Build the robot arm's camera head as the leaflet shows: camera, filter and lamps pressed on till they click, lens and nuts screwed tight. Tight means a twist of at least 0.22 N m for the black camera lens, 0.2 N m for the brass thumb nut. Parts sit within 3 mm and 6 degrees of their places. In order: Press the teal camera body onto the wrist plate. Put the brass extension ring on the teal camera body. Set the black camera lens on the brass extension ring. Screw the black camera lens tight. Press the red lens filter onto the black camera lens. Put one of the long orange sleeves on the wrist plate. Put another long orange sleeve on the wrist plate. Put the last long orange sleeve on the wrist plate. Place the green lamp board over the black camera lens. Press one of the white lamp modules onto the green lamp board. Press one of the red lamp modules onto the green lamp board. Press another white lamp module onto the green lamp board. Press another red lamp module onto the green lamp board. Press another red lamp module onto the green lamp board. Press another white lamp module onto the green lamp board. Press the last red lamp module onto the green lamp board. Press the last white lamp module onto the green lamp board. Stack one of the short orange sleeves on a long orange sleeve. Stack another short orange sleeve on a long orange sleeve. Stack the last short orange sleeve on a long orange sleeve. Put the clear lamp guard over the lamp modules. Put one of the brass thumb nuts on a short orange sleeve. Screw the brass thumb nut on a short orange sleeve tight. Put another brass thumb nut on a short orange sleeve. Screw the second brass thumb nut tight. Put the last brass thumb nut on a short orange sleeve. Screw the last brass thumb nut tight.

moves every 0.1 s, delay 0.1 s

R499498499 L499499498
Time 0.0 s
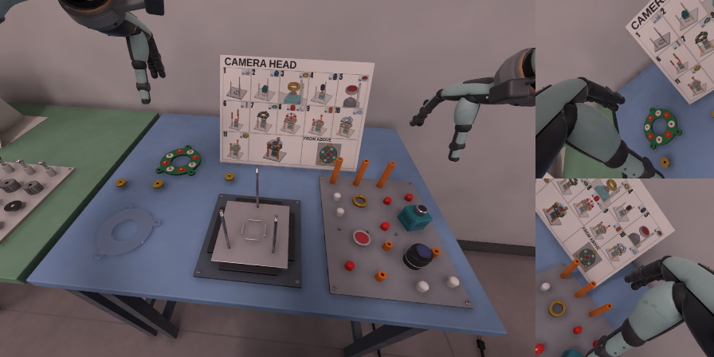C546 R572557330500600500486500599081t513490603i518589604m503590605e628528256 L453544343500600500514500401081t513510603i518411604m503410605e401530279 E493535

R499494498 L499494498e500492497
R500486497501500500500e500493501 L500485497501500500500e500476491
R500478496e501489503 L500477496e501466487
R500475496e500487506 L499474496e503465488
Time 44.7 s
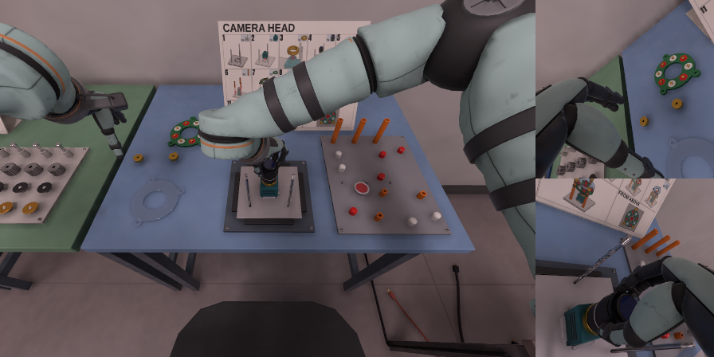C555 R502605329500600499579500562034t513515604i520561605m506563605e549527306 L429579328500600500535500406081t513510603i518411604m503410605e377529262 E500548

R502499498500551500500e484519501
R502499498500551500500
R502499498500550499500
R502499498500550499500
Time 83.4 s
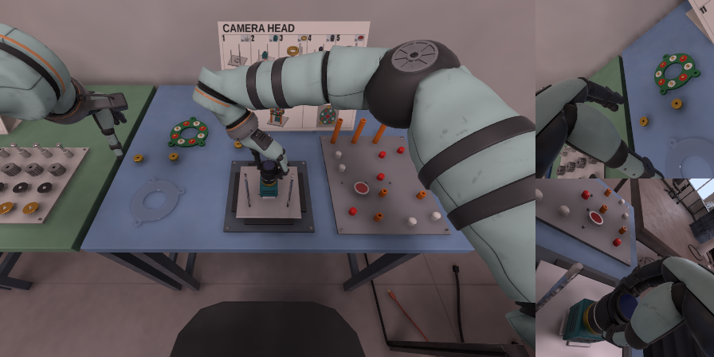C555 R502606329500600500589500454033t510515604i521561605m506562605e541540307 L429580328500600500535500406081t513510603i518411604m503410605e377529263 E500548

R501501499500513500500e501512502
R501502499500514500500
R501502499500508500500
hold
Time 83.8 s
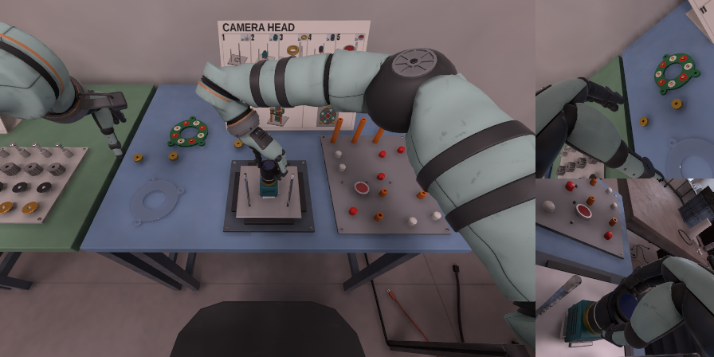C555 R502606329500600500582500442033t510515604i520561605m505562605e542542307 L429579328500600500535500406081t513510603i518411604m503410605e377529262 E500548

hold
Rt505512499i499494499m500494499
Rt499500500i500499500m500499500
Rt500499500i500501500m500501500
Rt500499500i500502500m500502500
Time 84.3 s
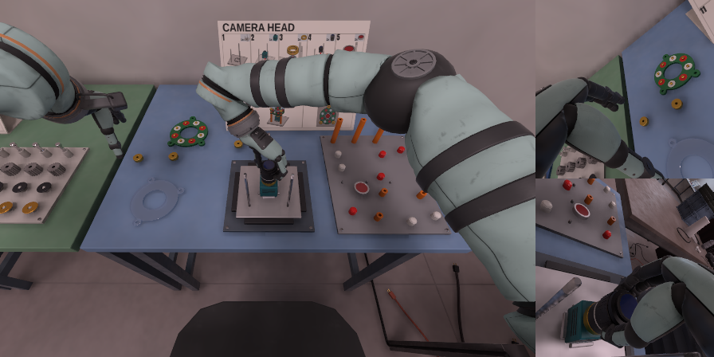C555 R502606329500600500581500441036t510514604i521562606m506563605e542542307 L429579328500600500535500406081t513510603i518411604m503410605e377529262 E500548

Rt501498500i500502500m500502500
Rt501498500i500503500m500502500
Rt501493500i499509500m500508500
Rt502493500i499510500m500509500
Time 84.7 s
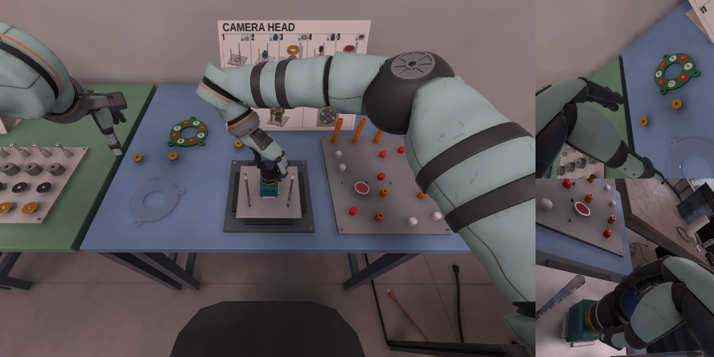C555 R502606328500600500581500441041t510512604i521565606m506566606e542543307 L429579328500600500535500406081t513510603i518411604m503410605e377529262 E500548

Ri499507500m500507500
hold
hold
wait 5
R502496498
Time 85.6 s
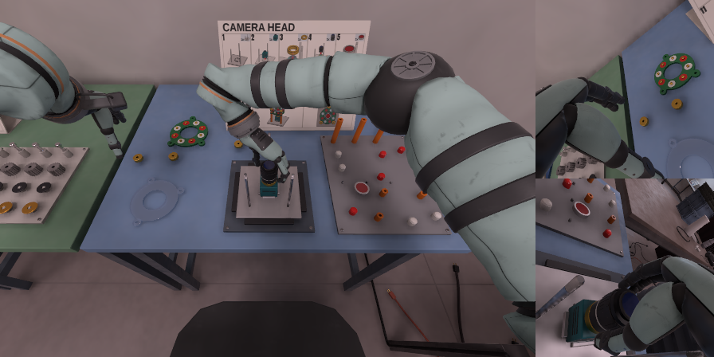C555 R502606328500600500581500441055t512506604i520573606m506574606e542543307 L429579328500600500535500406081t513510603i518411604m503410605e377529262 E500548

R502494498
R502495499
hold
hold
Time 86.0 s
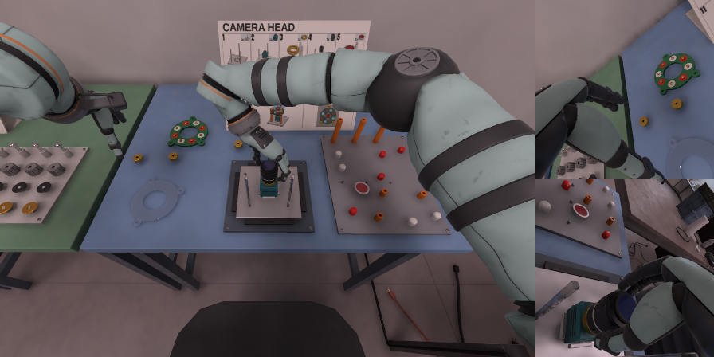C555 R502605328500600500581500441055t512506604i520573606m506574606e543542307 L429579328500600500535500406081t513510603i518411604m503410605e377529262 E500548

Rt500504500i500499500m500497500
Rt500506500i500497500m500495500
Rm500495500
Rt500505500i500497500m500495500
Rt500504500i500496500m500494500
Rt500504500m500494500
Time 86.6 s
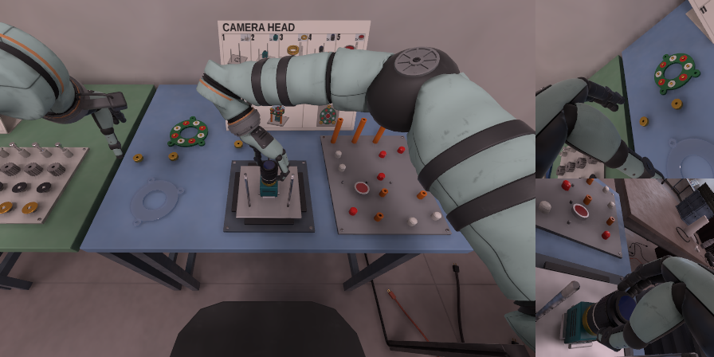C555 R502605328500600500581500441046t512511604i520570606m506568606e543542307 L429579328500600500535500406081t513510603i518411604m503410605e377529262 E500548

Rt500499500i500496500m500494500
Ri500495500m500494500
Ri500495500m500499500
Ri500494499
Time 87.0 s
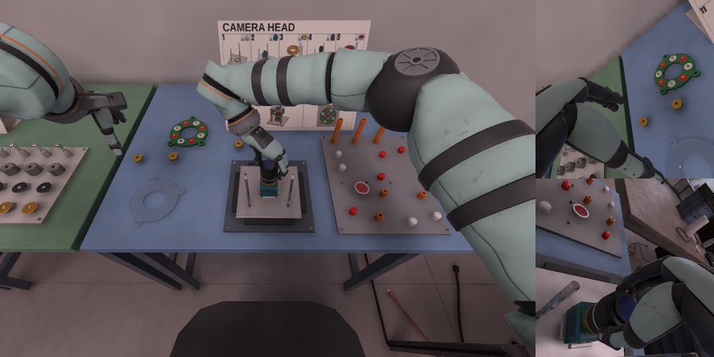C555 R502605328500600500581500441040t512511604i520565606m506562606e543542307 L429579328500600500535500406081t513510603i518411604m503410605e377529262 E500548

Ri500494499
Ri500494500
Rt501508499i500497499m500495498
Rt501515498i499494498m499491497
Rt502522496i499490497m499488496
Rt501518497i499491498m499490497
Rt501514498i499493499m500492498
R501501498t500513498
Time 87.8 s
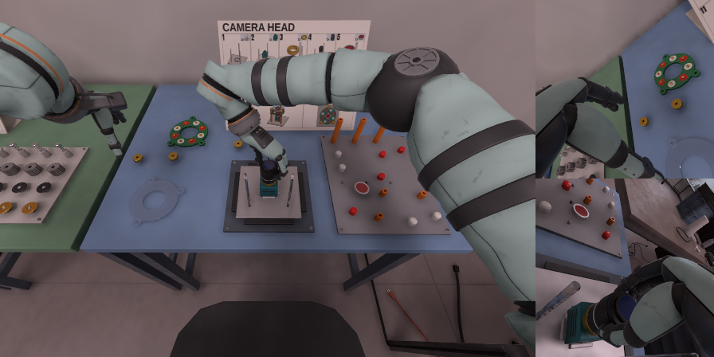C555 R502605328500600500581500441034t513514604i520560605m505561605e543542307 L429579328500600500535500406081t513510603i518411604m503410605e377529262 E500548

R501503498500502500500
R501502499499510500500t500515498i499492499
R501502499499517500500t500517496i499491498m500491497
R501502498500512500500t502519496i499490498m500489497
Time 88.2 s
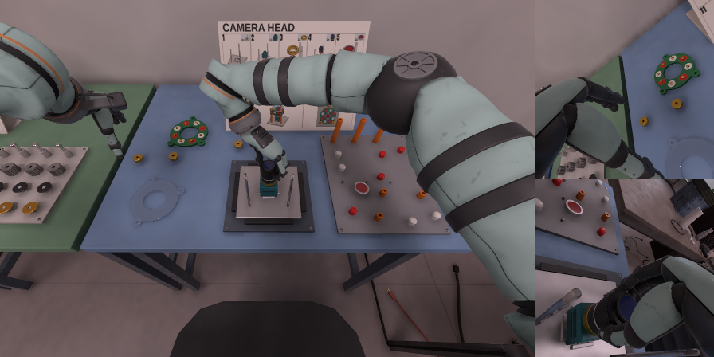C555 R502606329500600500574500433034t511514604i520560605m506562605e543543308 L429579328500600500535500406081t513510603i518411604m503410605e377529262 E500548

R500502498500505500500t504520496
Ri498491498
Rt506520496
hold
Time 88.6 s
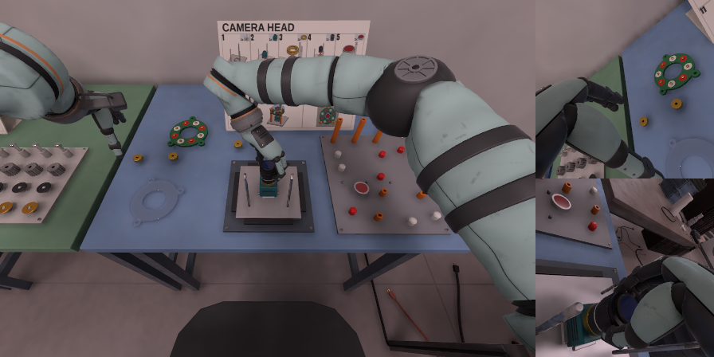C555 R502606329500600500569500428034t510514604i521560605m507561605e543544308 L429579328500600500535500406081t513510603i518411604m503410605e376529262 E500548

hold
R500502498500508500500
R500501498500515500500
R501501499500511500500
R500501498500505500500t508520496m498488496
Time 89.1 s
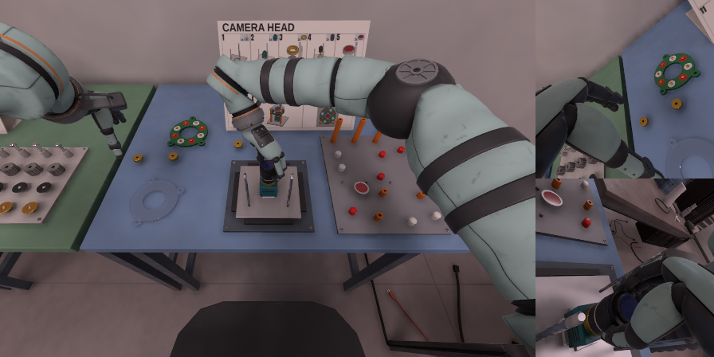C555 R502606328500600500561500421034t509514604i520559605m507562605e544546308 L429579328500600500535500406081t513510603i518411604m503410605e376529262 E500548

R500501498
hold
Rt509521496
hold
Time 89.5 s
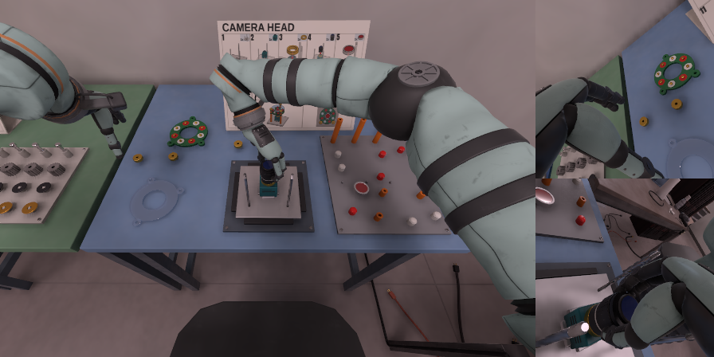C555 R502606328500600500558500419034t510514604i520559605m506562605e545546308 L429579328500600500535500406081t513510603i518411604m503410605e376529262 E500548

Rt507516497i499493498m499491497
Rt502505499i499498499m500497499
Rt499499500i500501500m500501500
Rt499499500i500501500m500501500
Rt500498500i500502500m500501500
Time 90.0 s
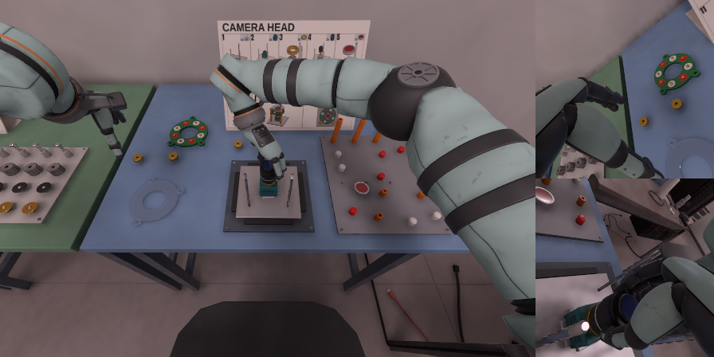C555 R502606328500600500558500419037t510513604i521561605m506563605e545547308 L429579328500600500535500406081t513510603i518411604m503410605e376529262 E500548

Rt500498500i500502500m500502500
Rt500495500i500507500m500506500
Rt502492500i499512500m499510500
Rt502495500i499510500m499508500
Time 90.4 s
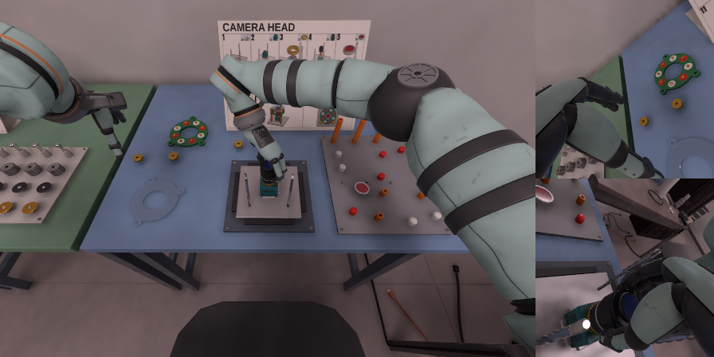C555 R502606328500600500558500418044t510510604i521565605m506567605e545547308 L429579328500600500535500406081t513510603i518411604m503410605e377529262 E500548

Rt502497500m499504500
Ri500501500m500501500
Rt501500500
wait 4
R501492499
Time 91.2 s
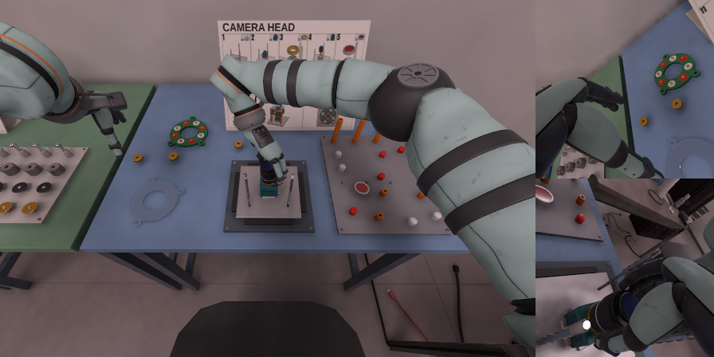C555 R502606328500600500558500418055t512506604i520573605m506573605e545547308 L429579328500600500535500406081t513510603i518411604m503410605e377529262 E500548

R501484499500500501500
R501480498
R501478498
R502479498
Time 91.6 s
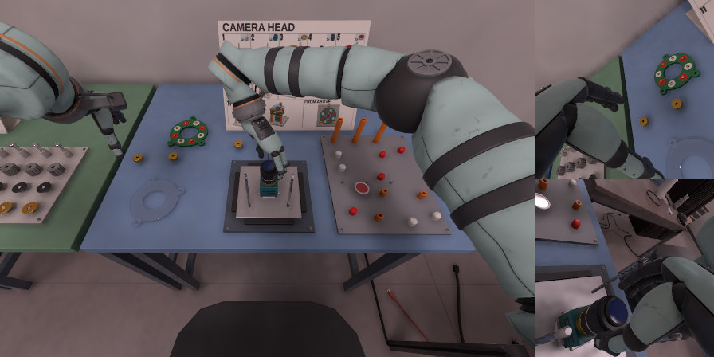C555 R502600328499600500558500418055t512506604i520573605m506573605e546543308 L429579328500600500535500406081t513510603i518411604m503410605e377529262 E500548

R501482499500496500500
R501489499500479500500
R501496498500461500500
R501498498500453500500
